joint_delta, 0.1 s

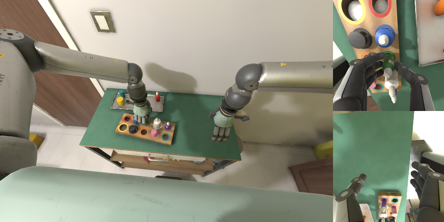R joints 104 45 -116 125 -72 0 -12, 415 -205 941, -1 0 -100, -100 0 1, 105, tips 0 -62 145, 23 60 147, 0 60 147, -23 60 147. L joints 97 32 -119 108 -63 -2 -36, 474 155 881, 0 -2 -100, 94 -35 0, 24, tips 0 21 145, 23 -15 145, 0 -20 147, -23 -16 145. Torso joints 779. Base. Head 5 56. Camera 126 6 1493, 55 5 -83, 9 -100 0

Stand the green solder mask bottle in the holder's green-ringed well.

R500500500500500500500501t500500500i500500500m500500500r500500500 L498499499499502498499485t500496499i500500500m500508498r500500500 B500500500
